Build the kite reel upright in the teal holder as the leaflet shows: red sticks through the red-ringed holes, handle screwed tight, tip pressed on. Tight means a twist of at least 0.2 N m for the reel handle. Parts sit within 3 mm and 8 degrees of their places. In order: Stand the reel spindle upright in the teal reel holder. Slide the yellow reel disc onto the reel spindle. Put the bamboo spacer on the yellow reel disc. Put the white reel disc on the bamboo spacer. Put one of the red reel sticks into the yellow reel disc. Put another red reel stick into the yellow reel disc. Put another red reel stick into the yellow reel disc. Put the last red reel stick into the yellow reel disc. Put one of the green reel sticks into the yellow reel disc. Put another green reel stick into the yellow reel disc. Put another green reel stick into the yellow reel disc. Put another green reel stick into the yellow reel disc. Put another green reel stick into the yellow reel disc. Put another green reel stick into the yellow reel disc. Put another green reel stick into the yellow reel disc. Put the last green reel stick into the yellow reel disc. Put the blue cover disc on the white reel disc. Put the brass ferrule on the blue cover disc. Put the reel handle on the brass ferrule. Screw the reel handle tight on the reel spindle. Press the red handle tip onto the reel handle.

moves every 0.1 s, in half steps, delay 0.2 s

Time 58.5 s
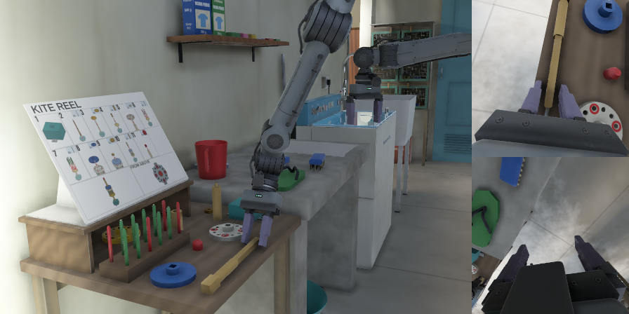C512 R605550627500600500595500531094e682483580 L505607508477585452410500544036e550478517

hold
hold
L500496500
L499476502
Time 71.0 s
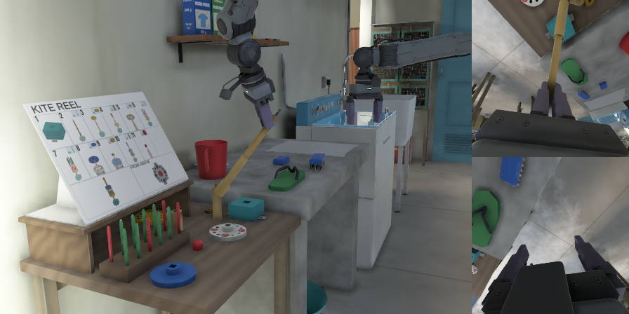C512 R605550627500600500595500531094e682483580 L518539556531590532465480592013e517424484

L478482521510474478500
L477486517511472476500
L475488516513472476500
L474490512511474476500
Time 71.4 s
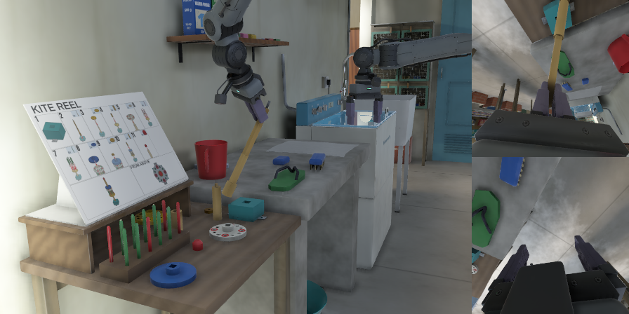C512 R605550627500600500595500531094e682483580 L514535561539580545444482581013e520429483

L475492508510474478500
L473492507510474478500
L475496508511474476500
L477498510511472476500
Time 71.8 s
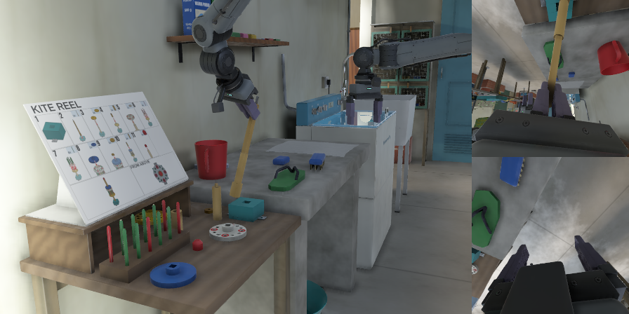C512 R605550627500600500595500531094e682483580 L508533564542568560426487566013e522435483

L481500516510474478500
L485504519509478482500e508524510
L490512514505486489500
L495518505
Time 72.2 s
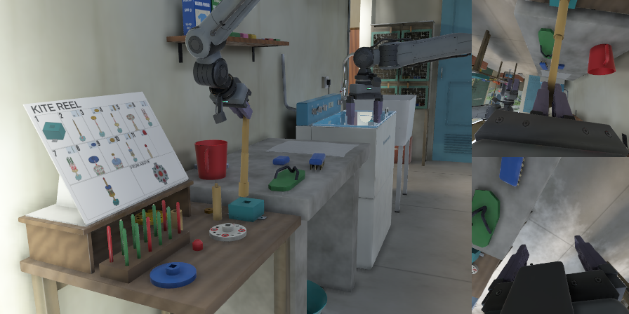C512 R605550627500600500595500531094e682483580 L503533566540555573413497549013e525441484

L498514501
L500504500500500500500
L500500500
hold
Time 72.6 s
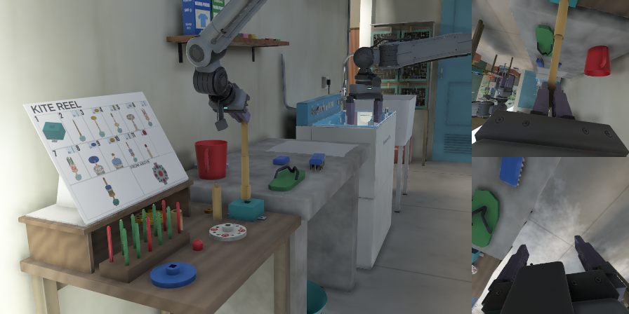C512 R605550627500600500595500531094e682483580 L502536568538553576411500545013e525444487

hold
L500502500
L501504498
L501508498501500498500
L500512500
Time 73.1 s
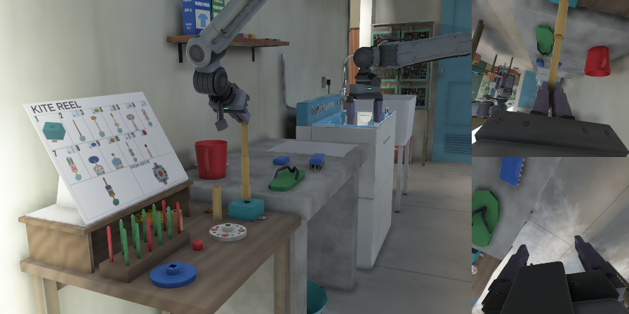C512 R605550627500600500595500531094e682483580 L503536568538553576411500545013e525444487

L499512502
L500514500
L500512500
L500508500
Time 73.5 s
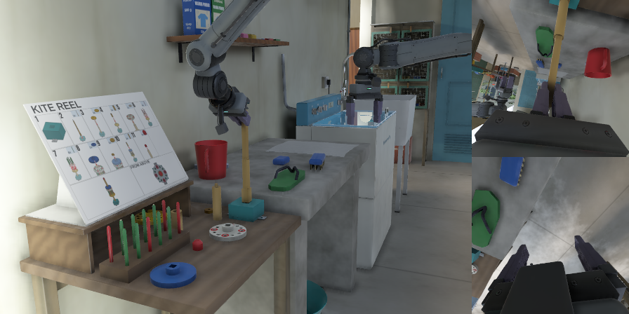C512 R605550627500600500595500531094e682483580 L503538568539553576411500545013e525446489

hold
hold
hold
L500504500
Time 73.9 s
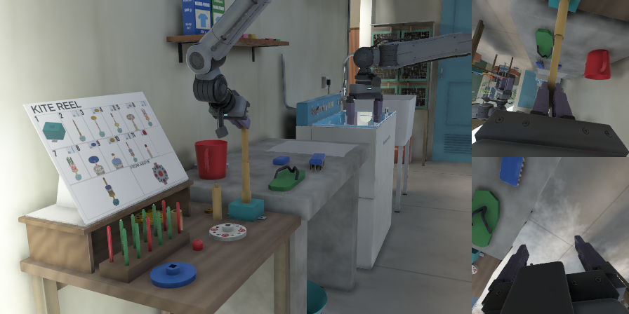C512 R605550627500600500595500531094e682483580 L502540567539553576411500545013e525446490

L500510500
L500518500
L500524500
L500526500
L500522500
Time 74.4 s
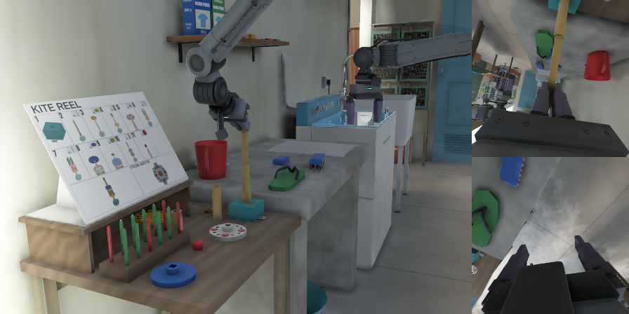C512 R605550627500600500595500531094e682483580 L502542567539553576411500545013e525448492

L500516500
L500510500
hold
hold
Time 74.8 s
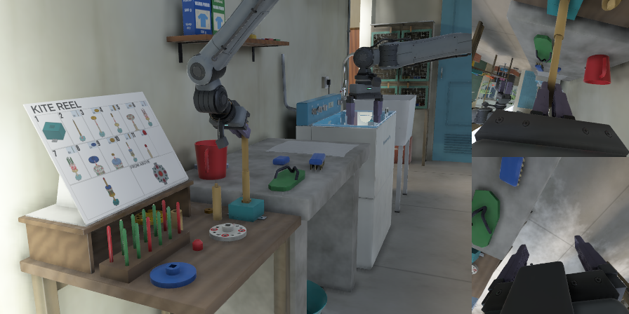C512 R605550627500600500595500531094e682483580 L503547568539553576411500545013e524450496

hold
L502502501500500500519
hold
hold
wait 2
